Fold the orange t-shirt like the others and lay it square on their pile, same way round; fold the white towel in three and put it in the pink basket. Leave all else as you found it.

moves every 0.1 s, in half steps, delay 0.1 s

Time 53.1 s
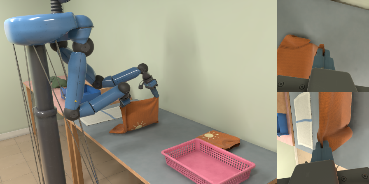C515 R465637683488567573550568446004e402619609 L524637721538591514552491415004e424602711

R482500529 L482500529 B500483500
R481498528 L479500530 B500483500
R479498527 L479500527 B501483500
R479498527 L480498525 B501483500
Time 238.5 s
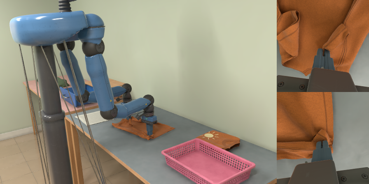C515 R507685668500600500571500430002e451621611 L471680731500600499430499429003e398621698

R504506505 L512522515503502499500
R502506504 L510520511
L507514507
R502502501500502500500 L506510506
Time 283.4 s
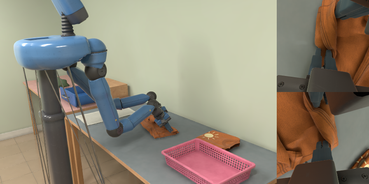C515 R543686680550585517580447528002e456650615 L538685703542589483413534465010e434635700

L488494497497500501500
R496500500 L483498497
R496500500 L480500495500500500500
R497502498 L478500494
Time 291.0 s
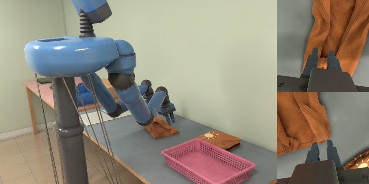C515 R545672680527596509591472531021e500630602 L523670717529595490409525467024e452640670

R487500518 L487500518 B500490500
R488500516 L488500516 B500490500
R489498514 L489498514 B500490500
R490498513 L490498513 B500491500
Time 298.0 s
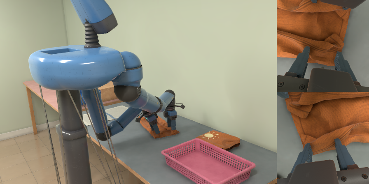C515 R545684687504600501468500595053e513616612 L518685677530595510532500405058e437663635

R497516501499500502496 L501516498
R500504500500500500509
hold
R500500500
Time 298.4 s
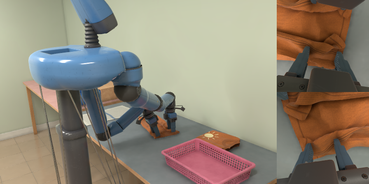C515 R545687687504600501468500595049e513614613 L518688676530595510532499405058e437663635

hold
hold
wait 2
L500500500
R500504500 L502504501
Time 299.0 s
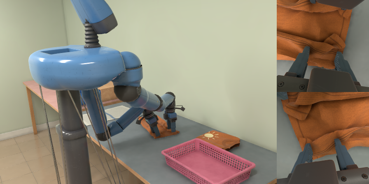C515 R545687687504600501468500595052e513614614 L518688676530595510532499405058e437663635

L502506501
R500504500 L502506501
L502508501
R499504497 L502508501
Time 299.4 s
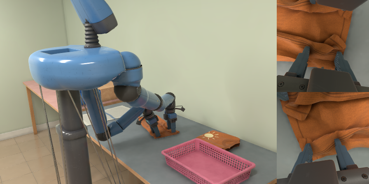C515 R545688687504600501468500595052e514613614 L518689677530595510532499405058e437663635

L503508499
R500504500
R502506501
R502506501
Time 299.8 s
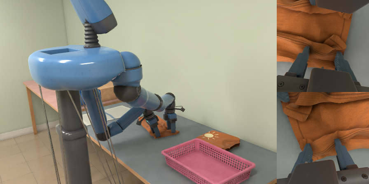C515 R545689687504600501468500595052e514613614 L518689677529595510532500405058e437663635

R501506503500500500492 L501508503497500501490
L500508504497500501490
R498506503499500502490 L499506506498500499490
R499508506499500502494 L499508506498500499490
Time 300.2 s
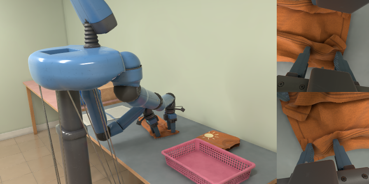C515 R545689687504600502468500595042e514612614 L518689677529595510533500405049e437663635

R498506503500500500490 L499508506498500499490
R497506501 L499508506
R498508499498500499503 L500508504
L500508504499500502500
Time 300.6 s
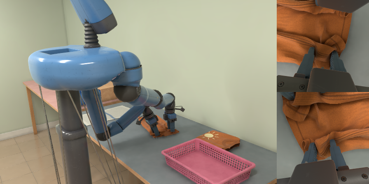C515 R544689688504600502468499595032e514607616 L518689678530595510532500405038e437663635

hold
hold
R499506497
hold
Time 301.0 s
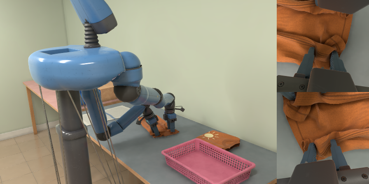C515 R544689688504600502468500595035e514606617 L518689678529595510532500405038e437663635

hold
hold
R500508496
R501508494499500502492 L499508502498500499490
R500508493 L502508501498500499490
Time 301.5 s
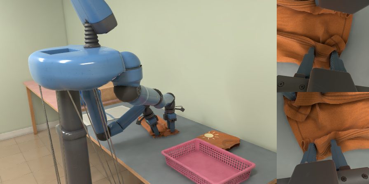C515 R544689688504600502468499595035e514608616 L518689678529595510532500405038e437663635

L502510501499500502490
L499508502
R500510496
L500508500498500499503
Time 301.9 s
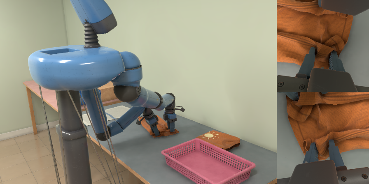C515 R544689688503600502468499595028e514611615 L518689679529595511533500405028e437663635

R500508496498500499494 L500508500498500499495
L502508501497500501490
L502508501499500502490
L500508500499500502490
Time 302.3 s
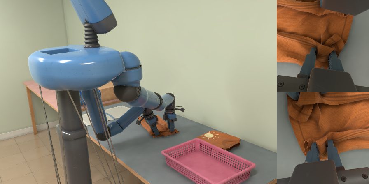C515 R544689688504600502468499595022e514612615 L518689679529595510533500405025e437663635

L500508500497500501503
hold
R501508494497500501494 L501508498498500499494
L500508500500500500490
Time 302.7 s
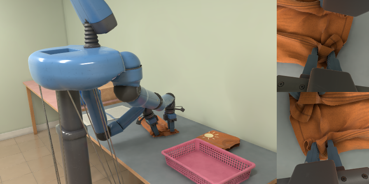C515 R544689688504600502468499595022e514611615 L518689679529595510533500405025e437663635

L500508500499500502490
R502510497 L500508500497500501490
hold
R500508496
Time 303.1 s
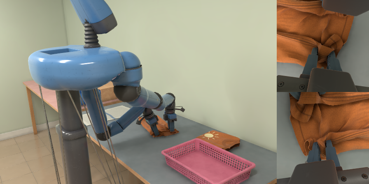C515 R544689688503600502468499595017e514611615 L518689679529595510533500405025e437663635

hold
hold
hold
L501508498500500500503
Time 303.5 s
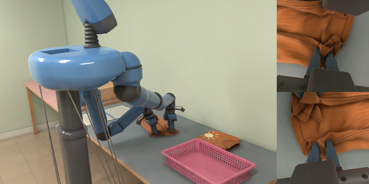C515 R544689688503600502468499595017e514611615 L518689679529595510533500405015e437663635

R502508497498500499493 L501508498500500500495
hold
R500510496
R500510496499500502504
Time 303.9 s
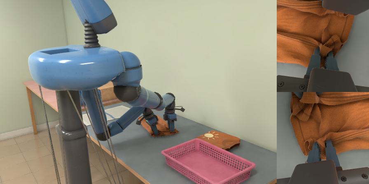C515 R544689688504600502468500595016e514611615 L518689678530595510533500405018e437663635

hold
R502508497
R502508497498500499494 L500510500497500501494
R502510497498500499494 L500510500497500501494
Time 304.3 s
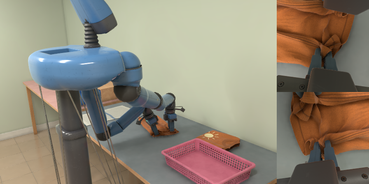C515 R545689688503600502468499595011e514611615 L518689678530595510533500406007e437663635

R500510496497500501494 L500508500
R502508497
R502508497
hold
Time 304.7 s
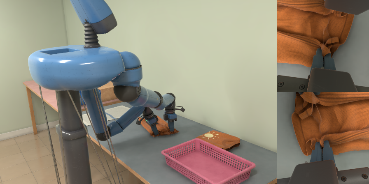C515 R545689687503600501468500595006e514609615 L518689678530595510533500406006e437663635

hold
hold
hold
R504502498501500498500 L503502499
R505492496502500497500 L507494497498498499500
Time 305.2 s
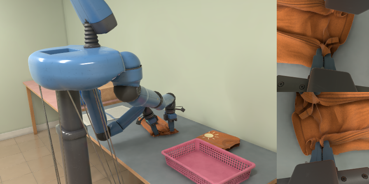C515 R545689687503600501468500595006e514612614 L518689678530595510533500406006e437663635

R509486496504498493500 L512486496496496495500
R513480498505498491500 L515480495495496492500
R516478500505498491500 L518478494496494491500
R520476503506498490500 L523478493496492491500
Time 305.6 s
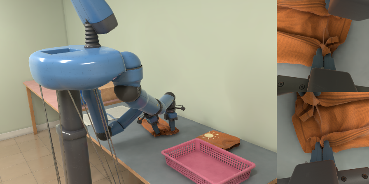C515 R546686687507600504467498594006e512620611 L520686678532594509535497406006e438663636

R526480504506494490500 L532480494492490490500
R533486508508488491500 L539484493490486489500
R537490513508486491500 L544490497490484489500
R538492514508486491500 L547492496489484491500
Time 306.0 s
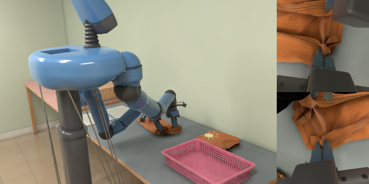C515 R553682688514598511461495592006e514622608 L528682676539592507543488411006e442662638

R539490517507486493500 L550490498490484489500
R540492515507484493500 L550492498490484489500
R539492512508484491500 L549494497488484488500
R539494510508486491500 L548494494488484488500
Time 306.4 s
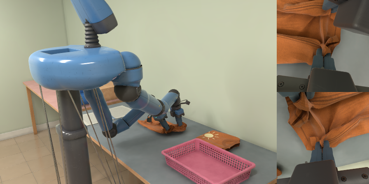C515 R561680692518597517452494587006e516619609 L538681676545589505551479417006e447661640

R538492507508490495500 L546492493489486491500
R537492501507492497500 L546492490491490492500
R536492499505492499500 L547492489493492493500
R537492497504492500500 L545492488493492493500
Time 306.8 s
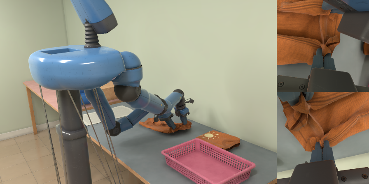C515 R570679693521595524444491582006e521617608 L549679674551586502558468425006e454659642

R538492495504492500490 L543492487493492493500
R537494492504492500500 L543494484493492493500
R536494491504494500500 L542494486493494493500
R531494491504496500500 L536494487493494493500
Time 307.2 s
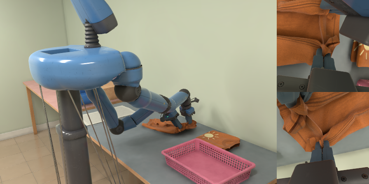C515 R578677692519594529439488578006e526614607 L559678671555584501561461431006e459657642

R527496491503496499500 L529494487494494494500
R521496492503496499500 L523496489495496497500
R517496492502496501500 L520496491497496498500
R511498493 L513498494498498496500
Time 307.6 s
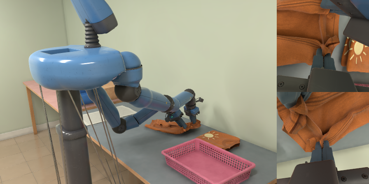C515 R583676690518593531437487577005e529614606 L565677669557582499562456434006e461656642

R504498498500498500500 L507500497
R500498500
L498498499
hold
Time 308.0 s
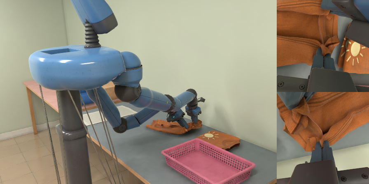C515 R585676689517593531436486576005e530613605 L567677668559581499562455435006e462655642

hold
hold
hold
R504496498 L504496498
R508492495 L509492494
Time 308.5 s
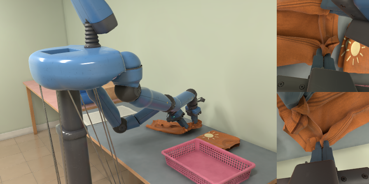C515 R585676689517593531436486576005e530613605 L567676668559581499562455435006e462655642

R511488493502502501500 L511488490
R516486489501502503500 L515486488497500501500
R518486485501502503500 L518482485
R521484485501502503500 L522480483497500501500
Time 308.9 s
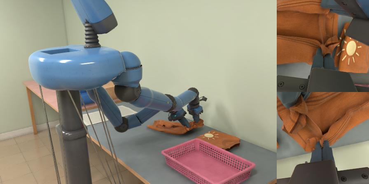C515 R589673687516593532437485577005e532613604 L570673666558581498562454436006e465654642

R523484481501502503500 L524482480497500501500
R528482477501504503500 L526482476496500500500
R528488473498504503500 L528488473
R530492469498504503500 L530492469497502501500
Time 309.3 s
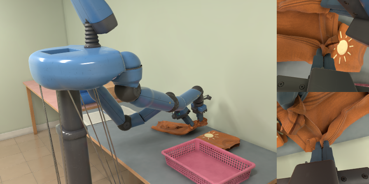C515 R594670683515594531440484578005e534612602 L575670661558581496562453437006e469652642

R531496468498506503500 L530496469497504501500
R530500467500506504500 L530496469497504501500
R531498465498506503500 L528498466497504501500
R529498464497506505500 L528496466497502501500
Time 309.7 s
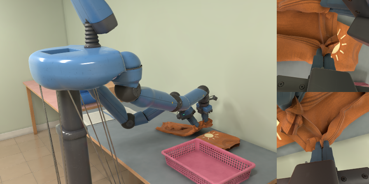C515 R600670676514595529444483581005e538611600 L582670655557582493561452436006e475649641

R530498462497506505500 L526498465496502502500
R527498463498506503500 L525498466496504502500
R526500462498506503500 L522500464499506502500
R524502461497508505500 L522500464499506502500
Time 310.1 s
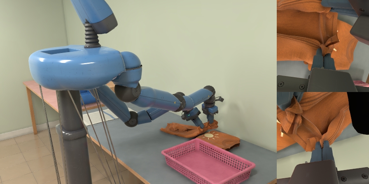C515 R607670667512596526449483584005e543610596 L589670646556583490559452435006e481644638

R525500459497508505500 L520502463500506504500
R522502460495508504500 L519502462500506504500
R521504459495508504500 L516504463500506504500
R521504459495508504500 L515504460500506504500
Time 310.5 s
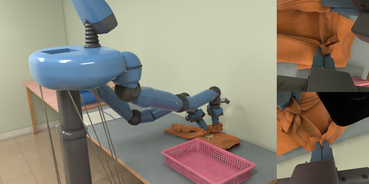C515 R613670658510597523454484588005e546610592 L593670638552584487558454433006e486641636

R520506456495508504500 L515506460501506503500
R520506456495510504500 L517506461501506503500
R521508459497510505500 L517506464501506503500
R520508460497508505500 L516506466
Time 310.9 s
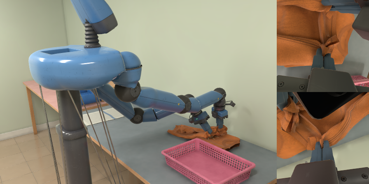C515 R617672648508598519461486591005e549610589 L597672630549586486556456430006e490637633

R516508466495506504500 L513508468499504502500
R514506469496506502500 L511508471499504502500
R511506474497506501500 L510504476500504500500
R509506477497504501500 L508504479502504501500
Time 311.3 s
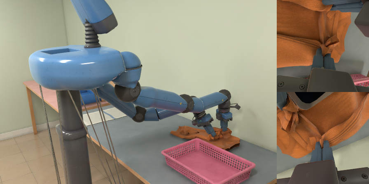C515 R621674641507598516465487593005e552609586 L600674623548586484554457428006e492635630

R509504482499504502500 L507504485
R506502487499504502500 L505502489
R501502494
hold
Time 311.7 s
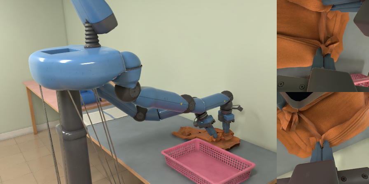C515 R622674639506599515467488594005e553609585 L601674621547587484554457427006e493633629

L500500500
R500498500
hold
R500502500 L498502499
R498514496 L496512495501502503500
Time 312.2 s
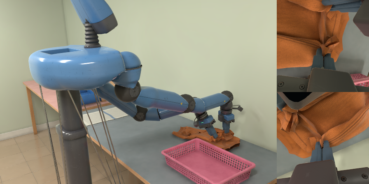C515 R622675639506599515467488594005e553608585 L601675621547587484554457427006e493633629

R495524492 L496522491502502504500
R496524491 L496522491502500504500
R498520492499500502510 L496518491502500504503
R502512492499500502504 L498514492
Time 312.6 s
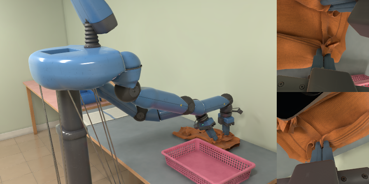C515 R621678638506599515467488594005e552610584 L600678619545588486554460426006e494632628

R504512490499500502512 L500512493501500503511
R505510491 L502510492
R505510491500500500517 L505508491501500503521
R506510490 L503508495
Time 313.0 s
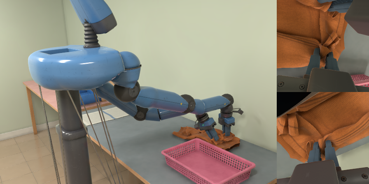C515 R622678636506599515467487594026e553609584 L601677618545588486554460426026e495631627

R507512488497500501510 L503510495499500502510
R508512486 L505510491
R509512485499500502511 L505510491501500503511
R511512486 L509510489
